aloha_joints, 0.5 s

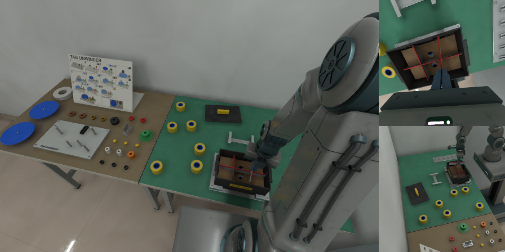R joints 4 14 -4 143 3 23 4, 356 -40 941, 0 0 -100, -26 -97 0, 2. Torso joints 563. Base. Camera 0 163 1570, 64 11 -76, 17 -99 0
[0.067, 0.245, -0.074, 2.502, 0.049, 0.394, 0.076, 0.02, 0.563, 0.000, 0.000, 0.000]

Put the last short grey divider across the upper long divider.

[0.075, 0.300, -0.064, 2.509, 0.061, 0.332, 0.066, 0.00, 0.563, 0.000, 0.000, 0.000]
